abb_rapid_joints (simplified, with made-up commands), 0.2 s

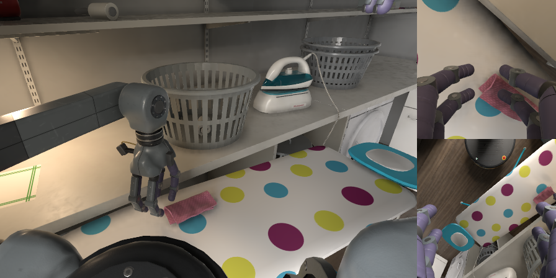R joints 159 28 -107 93 150 -106 -26, 449 -52 465, 0 0 -100, 0 100 0, 151, tips 22 -87 176, 22 87 176, -22 87 176, -22 -87 176. L joints 99 92 -100 111 -91 89 10, 481 413 16, 0 0 -100, 99 -17 0, 38, tips 22 29 176, 22 -29 176, -22 -29 176, -22 29 176. Torso joints 598. Camera 15 187 464, 86 17 -47, 19 -98 -1
T_ROB_R: MoveAbsJ [158.5,28.4,-107.1,92.7,150.1,-106.0,-26.2], v10, fine, tool0;
T_ROB_R: g_MoveTo 151.3;
T_ROB_R: Set_thumb [22.1,-87.4,176.0];
T_ROB_R: Set_index [22.1,87.2,176.1];
T_ROB_R: Set_middle [-22.1,87.2,176.1];
T_ROB_R: Set_ring [-22.1,-87.2,176.1];
T_ROB_L: MoveAbsJ [99.4,91.5,-100.2,110.9,-90.7,89.2,9.8], v10, fine, tool0;
T_ROB_L: g_MoveTo 38.0;
T_ROB_L: Set_thumb [22.0,28.6,176.2];
T_ROB_L: Set_index [22.1,-28.6,175.7];
T_ROB_L: Set_middle [-22.1,-28.7,175.8];
T_ROB_L: Set_ring [-22.1,28.7,176.1];
Set_torso [598.1];

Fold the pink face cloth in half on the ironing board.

T_ROB_L: MoveAbsJ [99.0,91.8,-99.5,111.6,-90.6,89.6,19.3], v30, fine, tool0;
T_ROB_L: g_MoveTo 38.1;
T_ROB_L: Set_thumb [22.0,28.5,176.2];
T_ROB_L: Set_index [22.1,-28.7,175.7];
T_ROB_L: Set_middle [-22.1,-28.5,175.7];
T_ROB_L: Set_ring [-22.1,29.1,176.1];
